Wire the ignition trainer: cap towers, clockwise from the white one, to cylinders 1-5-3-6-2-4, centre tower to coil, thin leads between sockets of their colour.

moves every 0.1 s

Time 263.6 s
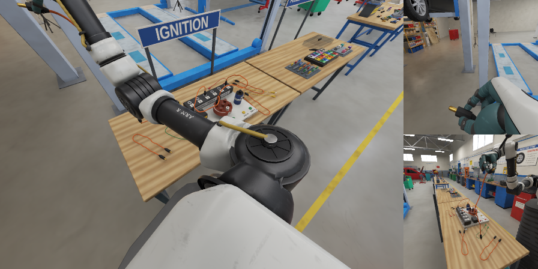C555 R391526374433572483456480588005t520532624i519558626m507545563r490543555l478542551e460560323 E448555

R539518500518504510500t502525490i502474487
R544524499519505507500t502529488i504471486
R549526499520505504500t501533485i506470484
R551528500520506500500t501536483i508466481
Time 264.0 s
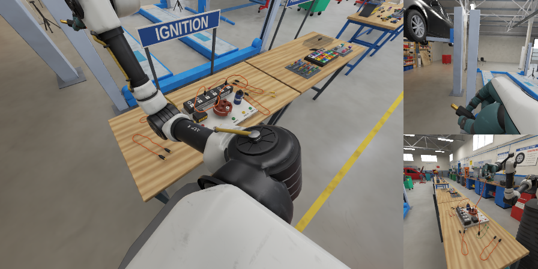C555 R407535375426567505465455582004t521533624i516557625m507545563r490543556l478542551e470586323 E448555

R551528501520506497500t500537481i508464478
R549528501519506494500
R549528501519507491500
R545531501518506487500
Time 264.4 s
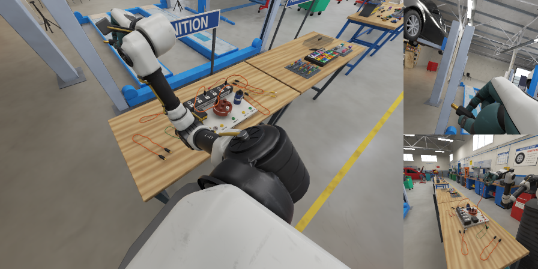C555 R431549378435567535468434568003t521533624i516557625m507545563r490543556l478542551e491605324 E448555

R538536500516504485500
R526544500511502484500t499535482
R514551499506501485500t497528487i506470484r500500499
R506555499502500486500t496523491i505475488m500500499
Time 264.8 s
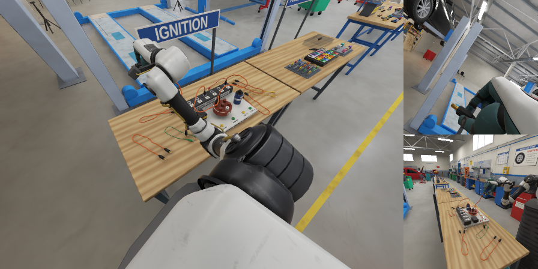C555 R441567379450573546456432559003t521533624i516557625m507545563r490543556l478542551e512616320 E448555

R502556499499499487500t494516494i503482492
R500557500498499488500
R500557500497499489500
R500556499497499489500t498518494m500500501
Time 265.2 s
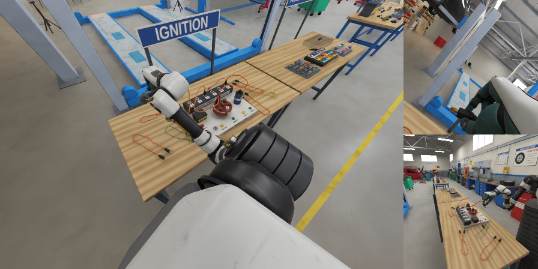C555 R443592379463582544444443560005t516532624i516557625m507545562r490543555l478542551e520623311 E448555

R499556500497500490500
R500555502497500490500
R502555504497500488500
R505555509499500487500
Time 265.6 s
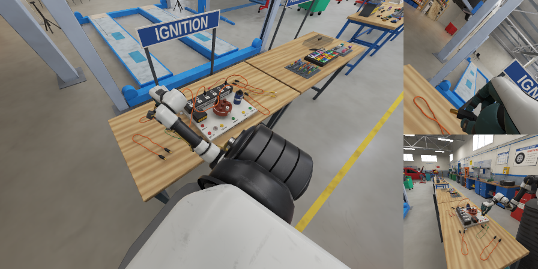C555 R444620381479589540434457562005t515531624i516557625m507545563r490543555l478542551e522627302 E448555

R509553514500500486500
R515547521502500484500t502519494i503483494
R520541527503501483500t503522492i504480492
R525531534506501483500t503526490i504476489
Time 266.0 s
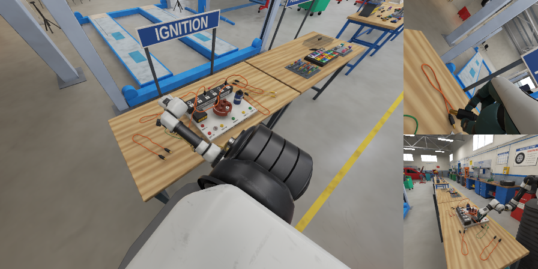C555 R452641391500591542426471561005t515532624i520557626m507545563r490543555l478542551e524627302 E448555

R529520539508501483500t503529488i504471486
R532509542510500484500t505532485i501468482
R533500543511500485500t508535483i504465479
R534494543510500485500t509538481i506464478
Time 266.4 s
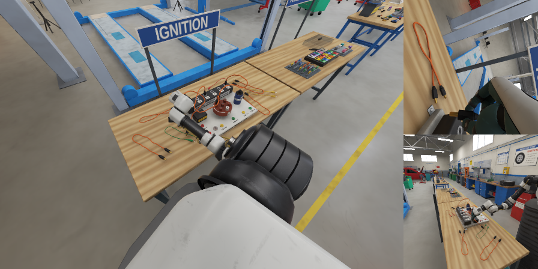C555 R465645408518583553421480558004t512533624i517557625m507545563r490543555l478542551e528623311 E448555

R534492544510500485500t509534484i506467481
R533492544509501485500t509537481i507464478
R533492544508502486500
R532494542505504488500t509538481
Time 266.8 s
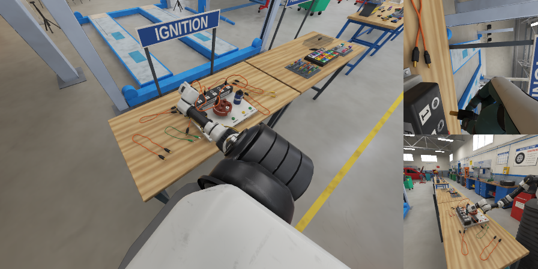C555 R480642428535570562419490557004t514533624i516557625m507545563r490543555l478542551e529616320 E448555

R530498539503505489500
R521506527501504492500
R510515513498502495500
R503519503498501497500t508537481i507464479
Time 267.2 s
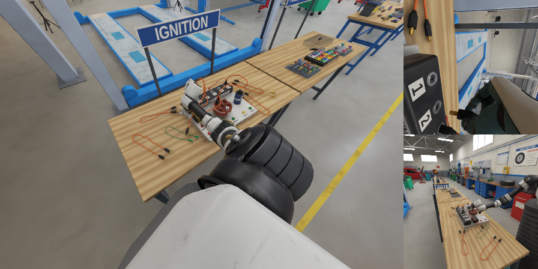C555 R489646441547564560421500562004t514533624i516557625m507545563r490543555l478542551e523611326 E448555

R500516499t508530487i506471485m500500499
R500510498t507522492i504478491r499501499l500500499
Rt507518494i503483493
R500499498t504518494l501500500
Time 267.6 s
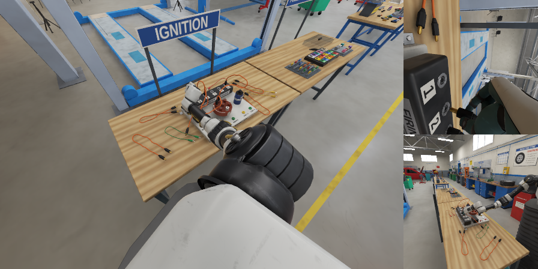C555 R490650441548564560422500562005t518532624i516558626m507545562r489544555l477542550e520612326 E448555

Rt502518494r500500501
hold
hold
hold
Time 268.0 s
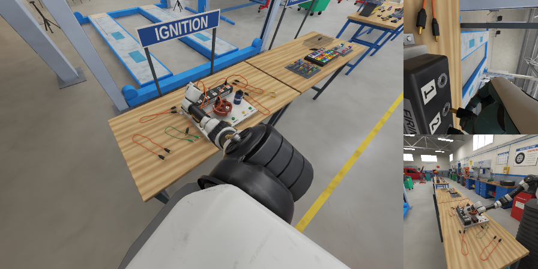C555 R489650441548564560422500562005t518533624i517558626m507545562r490544556l478542551e520612326 E448555

R502501499
R503504500500500501500
R502505500
R501503499
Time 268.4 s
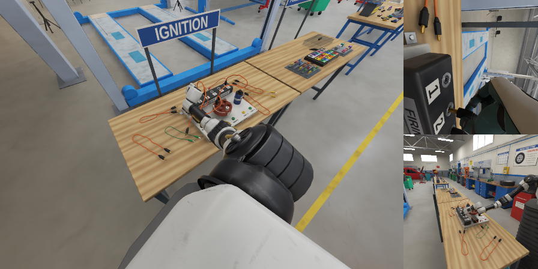C555 R490652441547564560422500562004t518533624i517558626m507545562r490544556l478542551e520612326 E448555

R500502498
R500502498
R500501499
Rt503519493i503479491m500500501
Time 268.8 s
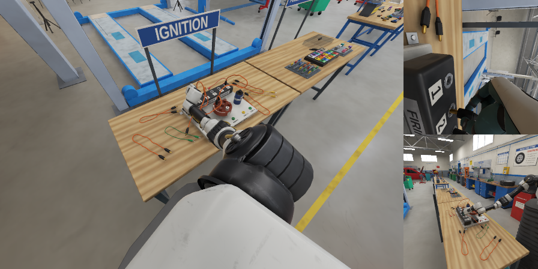C555 R490653441547564560422500562004t517533624i517559626m507545562r490544556l478542551e519612327 E448555

R501501498t504523491i504475488
Rt504526489i502470485
Rt506529487i500467482
Rt510533484i506465480
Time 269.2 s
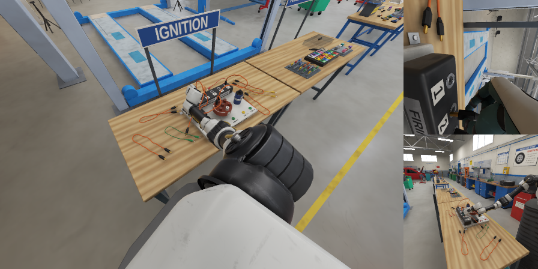C555 R490654441547564560422500562004t513533623i516558626m507545563r490544556l478542551e519612326 E448555

Rt511537481i508463478
Ri508463478
hold
R499500499
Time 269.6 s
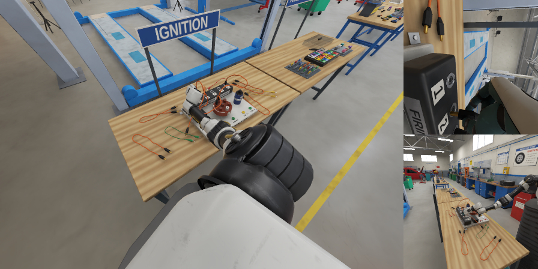C555 R490654441547564560422500562003t513534623i516558626m507545563r490544556l478542551e519612326 E448555

R498501497
R498503497
R500505497
R501507497
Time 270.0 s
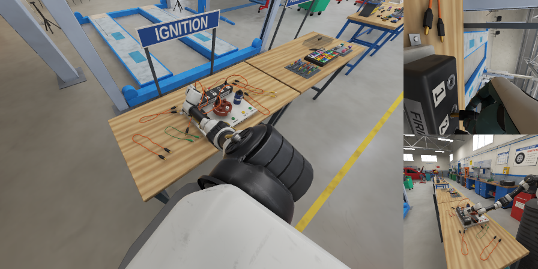C555 R489655441547564561421500562003t511534623i516558626m507545563r490544556l478542551e519612327 E448555

R501508497t513536481
R502510497
R503511496t515535482
R503511496
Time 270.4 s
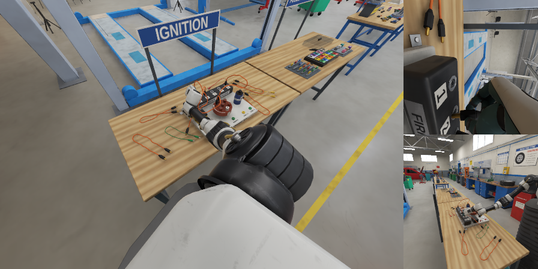C555 R489655441547564561421499562002t509536622i516560626m507545563r490544556l478542551e519612327 E448555

hold
Rt518533483i509461477
hold
Rt510533484i508460477
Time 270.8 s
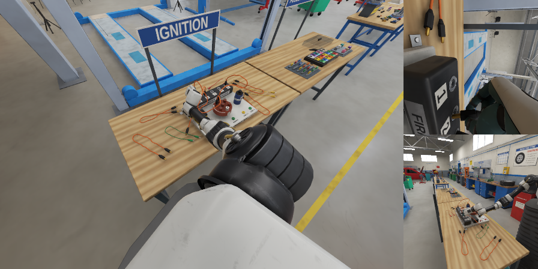C555 R489655442547563561421499562002t509536622i516560626m507545563r490544556l478542551e518612327 E448555

R502503497
R501494497
R501489498
R500486499t511531485i507462478
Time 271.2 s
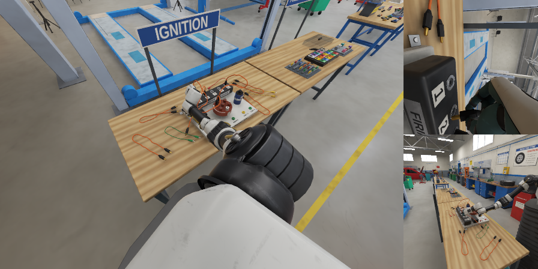C555 R489653440547565560422500562001t508536622i517559626m507545563r490544556l478542551e519612325 E448555

R499487498t510524490i505468484m500500499r500500499
R499489498t510517495i504476490m500500498l500500499
R499492499t509514496i502480492m500500499
hold
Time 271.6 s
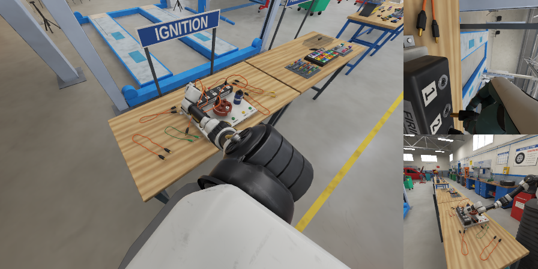C555 R489650441547564560422500562004t511533623i516558626m507545561r490543555l478542550e520612326 E448555

Rt506518494i504482493l500500501
hold
R501497498
Rt503517494i501481492m499500501r500500501
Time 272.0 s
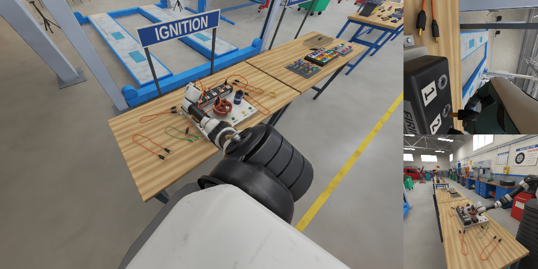C555 R489650440547564560422500562004t513534623i519559626m507545562r490544555l477542551e520612326 E448555

hold
hold
hold
R501499499504500502500
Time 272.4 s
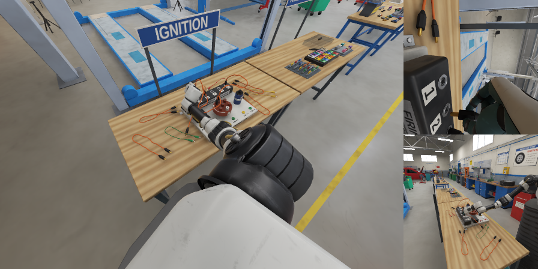C555 R489650441547564560422499562004t512533623i516559626m506545562r490543556l477542551e520612326 E448555

R501500498507500503500
R502502498508500504500t503520493i504479492
R501501498508500505500t503518494i504481493
R501501498508501505500i503481493
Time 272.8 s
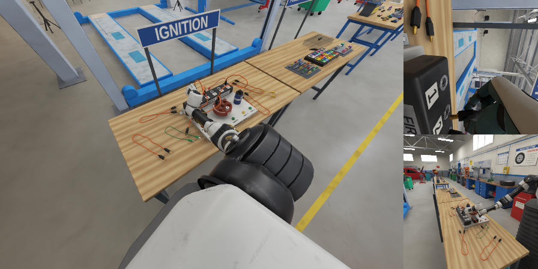C555 R489651441544560567422487562003t510534623i520558626m506545562r490543556l477542551e523614324 E448555

R501501498508500505500
R501501498508500504500
R501502498508500504500t506519493i500480491
R500502498t506517494i500481492
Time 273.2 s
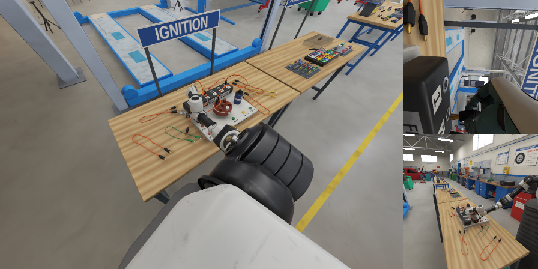C555 R489652441541555573423477560003t509534623i518559626m506545563r490543556l477542551e526614323 E448555

R500503498t507519493i502479491
R500502498t507517495i503481493
R500501498
R500500498
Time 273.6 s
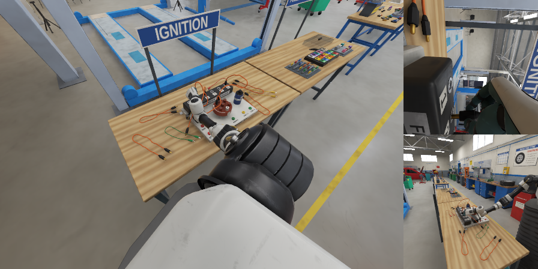C555 R489654441540554574424476560004t510534623i516559626m506545562r490543556l477542551e526614324 E448555

R501501498t507519493i504479491
Rt507523491i505475489
R501500499t508526489i506471486
Rt509529487i506468483
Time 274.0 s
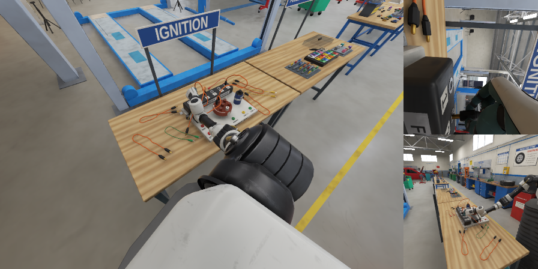C555 R489655441540554574424475560003t509535623i516559626m506545563r490543556l477542551e526614324 E448555

Rt510532485i507464481
Rt511535482i508462477
R501497498
R501493498
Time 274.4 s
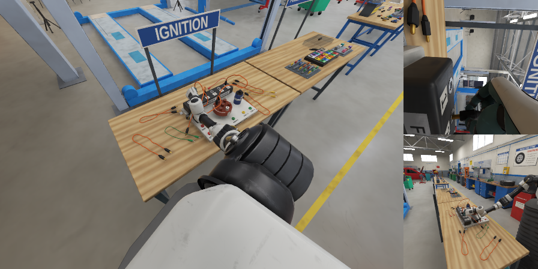C555 R489655441540554574424476560002t508536622i517559626m506545563r490543556l477542551e526614324 E448555

R499492499
R497494501t512530486i506467483
R497497501t512523491i504475489m500500499r500500499l501500499
R499499500t512516495i502483493
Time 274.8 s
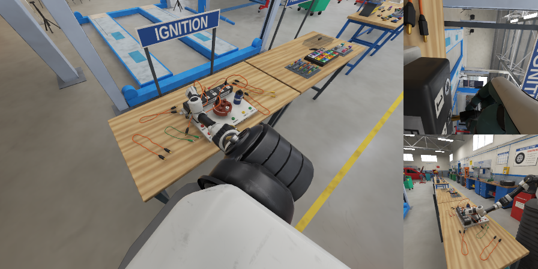C555 R488654442540554574424476560002t508535623i516559626m506545562r490543556l478542551e525614324 E448555

R500500498i503482493
R500501498
R500501498t506517494m500500501l500500501
R501502498t506520493i503477491
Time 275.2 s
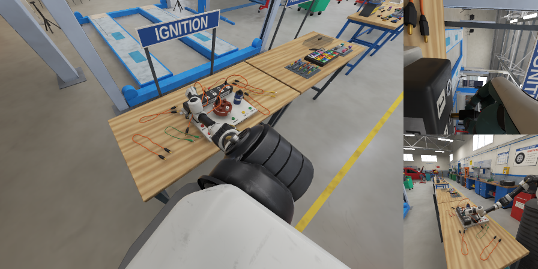C555 R488654442540554574424475560003t511535623i517560626m506545562r490543555l478542550e524613325 E448555

R501502498t506524491i503473488r500500501
Rt508528488i506469485
Rt509531485i507466482
R501501498t510533483i508462479
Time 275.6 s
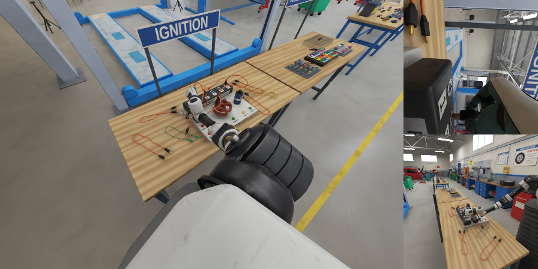C555 R488655442540554574424475560002t509536623i515560626m506545562r490543556l478542551e524613325 E448555

Rt510535482i508461477
R501497498i508461477
R501494498
R502492498t511533484i507463479
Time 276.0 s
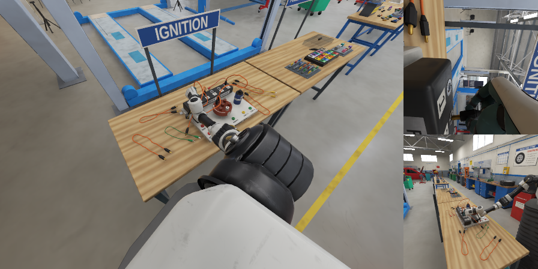C555 R488654442540554574424476560001t507536622i517559626m506545563r490543556l478542551e524614324 E448555

R503493497t511526489i505470485m500500499r500500499l501500499
R502496497t511518494i503477491r500501498l500500499
R501499498t511515495i502481493r500500499
R500501498
